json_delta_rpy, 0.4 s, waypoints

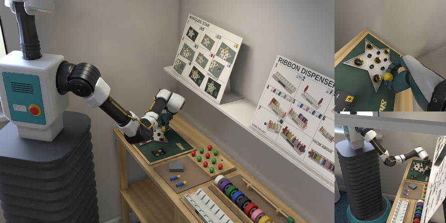R 502 -378 90, 0 -1 -100, 82 58 0, 22, tips 14 28 124, 24 65 125, 6 65 125, -10 43 56, -22 42 51. Base. Camera -1188 -743 1160, 85 18 -49, 21 -98 1

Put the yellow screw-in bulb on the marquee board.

{"arm": {"position": {"x": 29.4, "y": 76.0, "z": -4.8}, "rotation": {"roll": 0.1, "pitch": 0.2, "yaw": 24.2}, "grip": 0.07, "thumb": {"thumb_x": 0.7, "thumb_y": 13.3, "thumb_z": -3.3}, "index": {"index_x": -0.9, "index_y": -6.5, "index_z": -2.0}, "middle": {"middle_x": -0.3, "middle_y": -6.3, "middle_z": -1.9}, "ring": {"ring_x": -0.1, "ring_y": 0.2, "ring_z": -0.2}, "little": {"little_x": 0.5, "little_y": -0.4, "little_z": 0.4}}, "base": {"forward": 0.1, "left": -0.1, "turn_left": 0.0}}
